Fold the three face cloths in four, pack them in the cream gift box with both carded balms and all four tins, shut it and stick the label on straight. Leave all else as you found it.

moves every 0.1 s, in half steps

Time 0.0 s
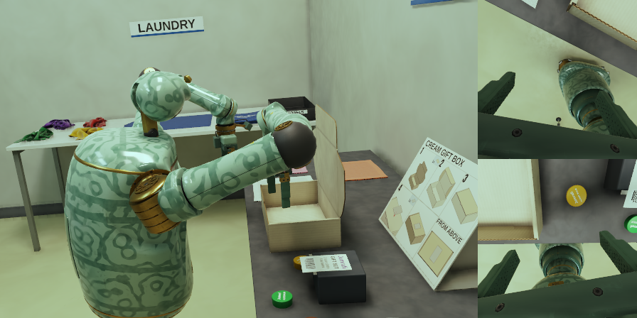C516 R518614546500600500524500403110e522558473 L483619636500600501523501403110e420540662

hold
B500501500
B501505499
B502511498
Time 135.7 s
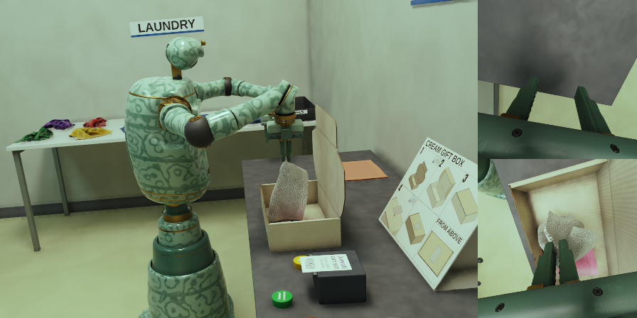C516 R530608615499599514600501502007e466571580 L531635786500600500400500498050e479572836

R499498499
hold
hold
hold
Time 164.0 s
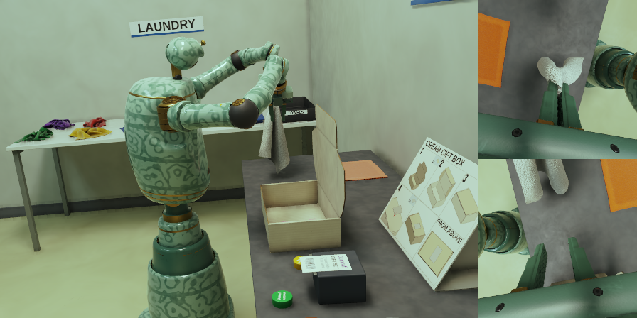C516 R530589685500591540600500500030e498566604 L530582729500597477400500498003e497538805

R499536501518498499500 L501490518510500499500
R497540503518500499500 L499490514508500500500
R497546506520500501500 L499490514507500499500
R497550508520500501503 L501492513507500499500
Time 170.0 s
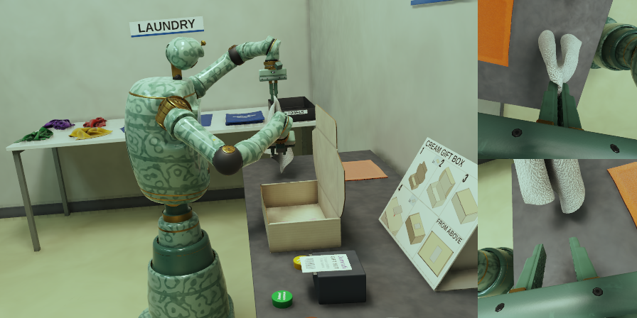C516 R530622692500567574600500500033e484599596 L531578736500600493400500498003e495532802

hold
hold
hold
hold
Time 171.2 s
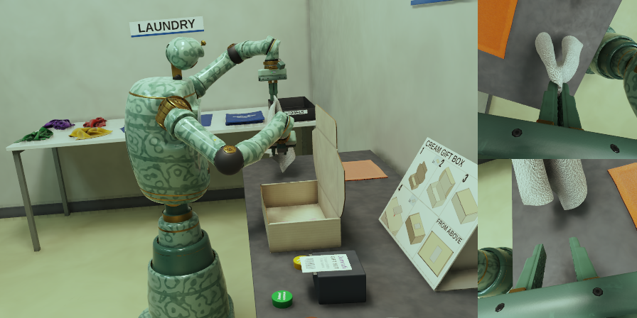C516 R531622692499567574600500501033e484599597 L531578736500600493402499482003e494530802

L499498499501484501500
R501500501501500501500 L499498501501484501500
R501500501 L499498501500484500500
R501500501 L499498501499482501500
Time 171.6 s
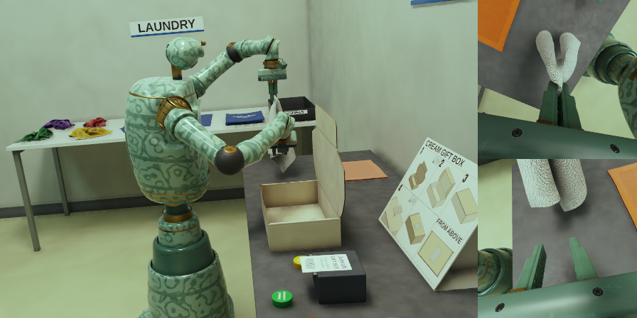C516 R531622693499567575600501501033e485600598 L531578736501600493404499471003e493529801

R501498504501500499500 L497498500499482501500
L497498500500482503500
R501500501 L497498500501480501500
R501500501 L499500499501480501500
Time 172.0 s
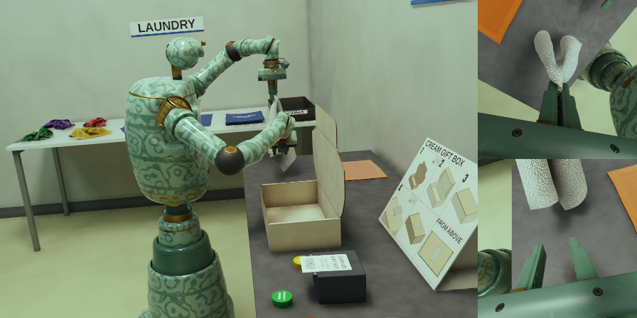C516 R532622693499566575600500501033e485600598 L531578736500600493409497458003e492527801

R503500503 L497500500500480500500
R503500503 L497498500499480501500
R503500503 L499496501499480501500
L499498501500478503500
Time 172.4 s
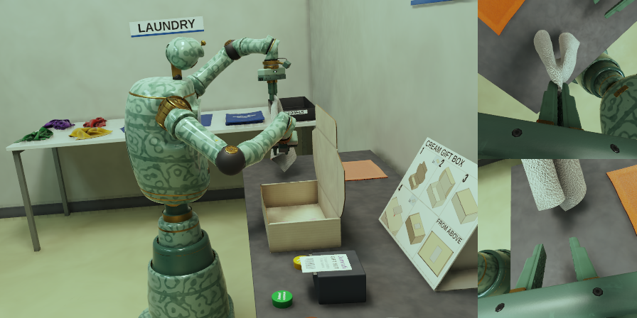C516 R532623694499566575600500501033e486600599 L531578736500600493416496445003e491526801

R503498503 L497498500501478501500
R503498503 L499498499501478501500
R503500503 L497498500501478501500
R501500504 L497498500499478501500
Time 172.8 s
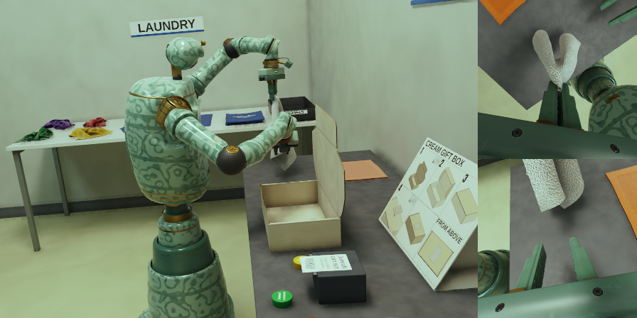C516 R533623694499566575600500501033e486600599 L530578736500600493426496432003e490524800

R501500504503500500500 L497498500499478501500
R503498503503500500503 L497498500501478501500
L497498500501478501500
R501500501 L499498499501478501500
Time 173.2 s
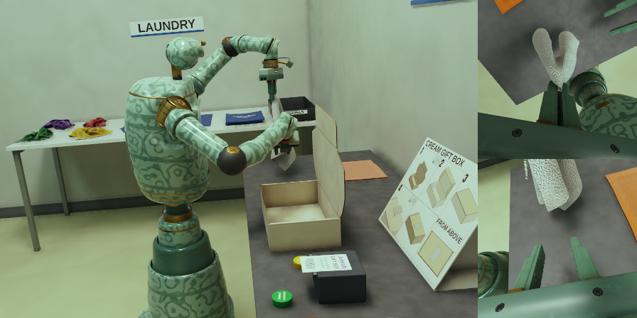C516 R534623695499565576600500501036e486601600 L530577736500600493438495421003e489522799

R501500504 L499500501499478501500
R501500504 L499498501499478501500
R503500503 L499498501499478501500e501502501
L497498500501480501500
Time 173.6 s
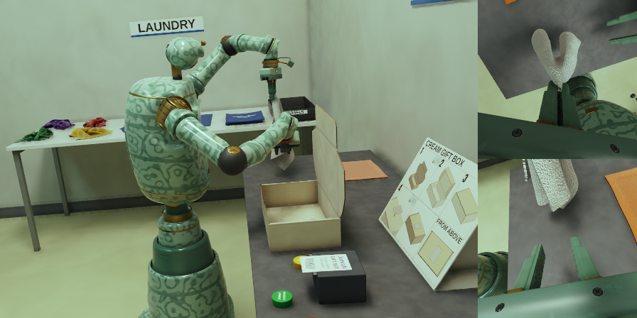C516 R534623696499565576600500501036e487601601 L530577736500600493452494413003e488521799

R503498503500498500500 L497498500501480501500
R503498503 L497498500501480501500
L497498500499480501500e500500500
R501500501 L497498500499482501500
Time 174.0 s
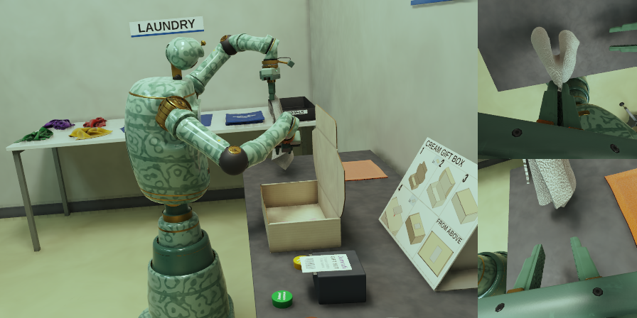C516 R535623696498565576600500502036e488601601 L530577736500600493465494407003e487520799

R503500503501500499500 L499498501501482501500e503504503
L499498501501482501500
R500500503 L497498500500484500500
L497498500499484501500
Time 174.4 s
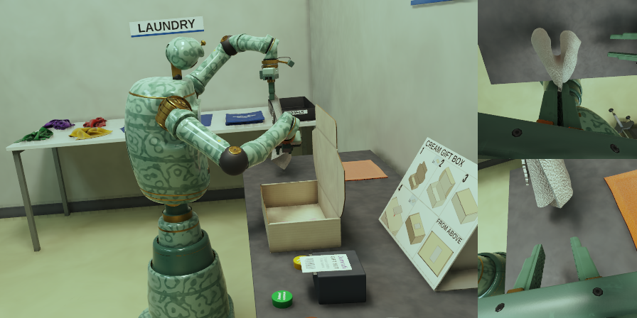C516 R535623696498565576600500502036e488602602 L529577736500600493477494403003e487520799

R501500501 L499498501499484501500
R503500500 L500498500501484501500
R501498501501500501500 L499500499501484501500e502500496
R501498501 L499498499500486500500
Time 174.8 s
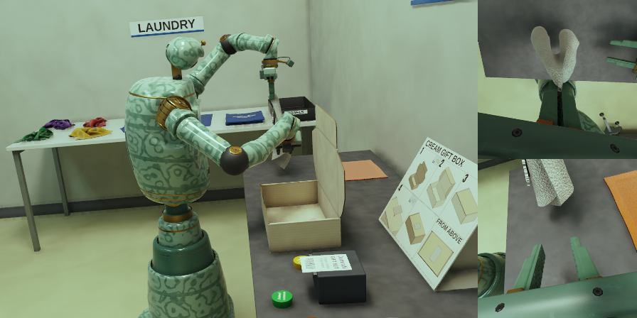C516 R536623697498564576600500502036e488602602 L529577736500600493488493401003e487520798

L497498500500486500500e503506506
R500500503 L499498501500486500500
R500500503 L499500501500486503500
L497498500500488503500
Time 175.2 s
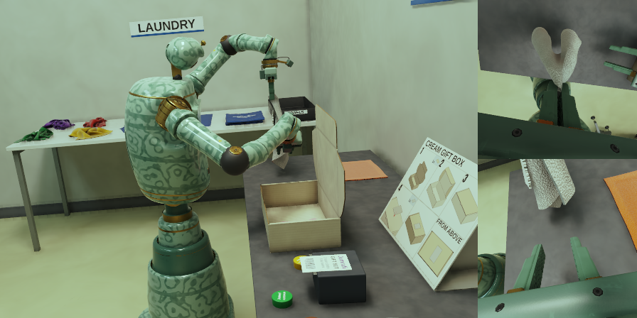C516 R536623697498564577600500502036e489602603 L529577736500600493498493400003e487520799

R501498501 L497498500500492500500
hold
hold
hold
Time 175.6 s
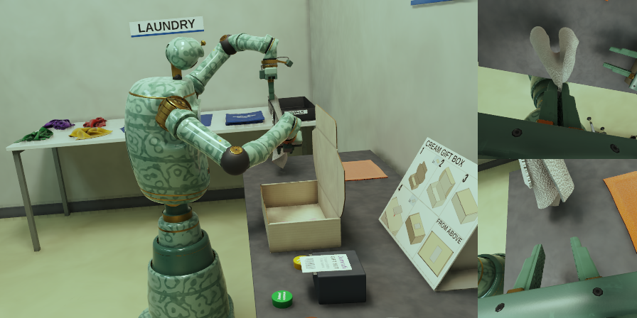C516 R537623697498564577600500502036e489602603 L529577736500600493502493400003e487520799

hold
hold
hold
hold
